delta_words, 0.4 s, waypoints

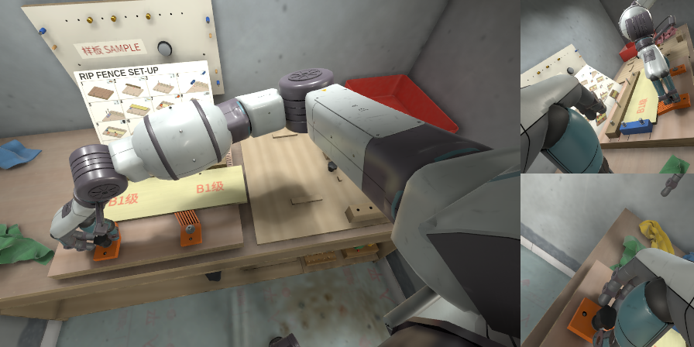R -408 566 210, 1 100 1, -98 1 -21, 36, tips 21 30 153, 34 87 155, 8 86 154. L -711 413 186, 26 94 23, -71 35 -62, 119, tips 21 14 152, 30 -130 154, 6 -130 154. Base. Head -27 54. Camera 654, 0 81 59, 100 0 0

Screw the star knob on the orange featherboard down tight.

R left 1 away 1 tipnear 1 ccw 32 close 1t500499500i499499499m501500500 L right 0i500500500m500500500 B500500500 E500500
